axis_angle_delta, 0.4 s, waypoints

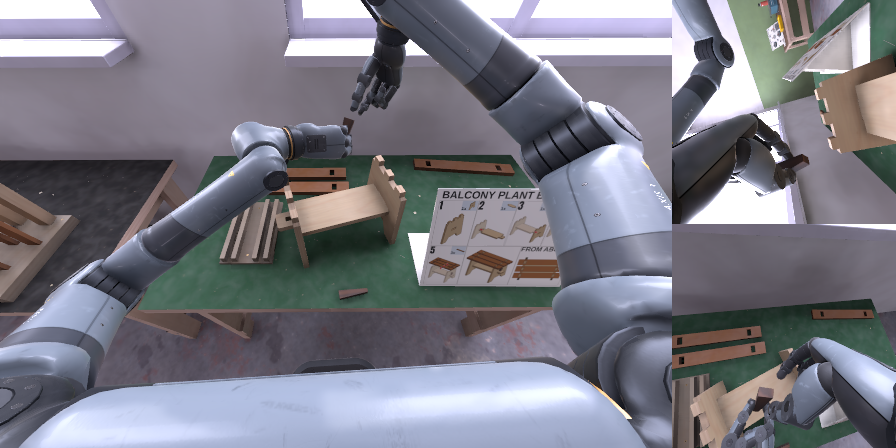R 644 -91 1181, -29 52 -81, 60 -56 -57, 19, tips 17 21 123, 26 71 125, 6 44 75, -13 41 67. L 611 -45 1116, 85 -37 -38, 35 93 -14, 3, tips 17 -33 124, 25 -59 126, 6 -45 64, -14 -43 56. Base. Camera 123 -4 1442, 59 -3 -81, -6 -100 0

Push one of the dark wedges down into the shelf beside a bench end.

right position: -0.4 1.2 -2.0; rotation: 0.79 -0.37 0.49 3.2; gripper: 1.6; thumb: 0.0 0.3 0.0; index: 0.0 -0.3 0.0; middle: 0.0 -0.1 0.0; ring: 0.0 0.0 0.0
left position: 0.0 0.0 0.0; gripper: 0.0; thumb: 0.3 -0.9 -0.2; index: -0.1 0.9 -0.3; middle: 0.0 0.0 0.0; ring: 0.0 0.0 0.1
base: 0.0 0.0 0.0
